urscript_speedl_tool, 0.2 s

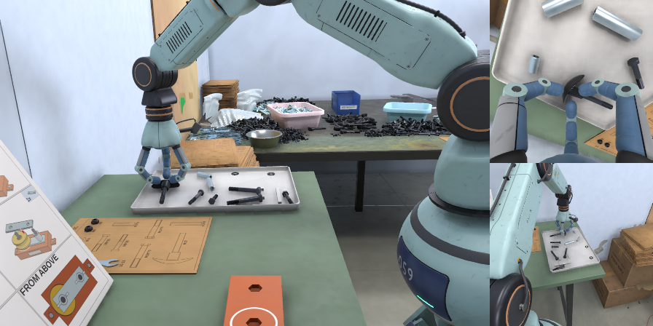R -197 328 909, 0 100 0, 8 0 -100, 26, tips 0 -21 133, 18 10 132, -18 10 133. Base. Camera 351, -1 30 95, 100 3 0

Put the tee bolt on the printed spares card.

speedl(in_tool([-0.003, 0.004, 0.049, 0.00, 0.00, 0.00]), a=5)
rq_move(201)
set_thumb([0.000, 0.000, 0.000])
set_index([0.000, 0.000, 0.000])
set_middle([0.000, 0.000, 0.000])
set_base([0.000, 0.000, 0.00])
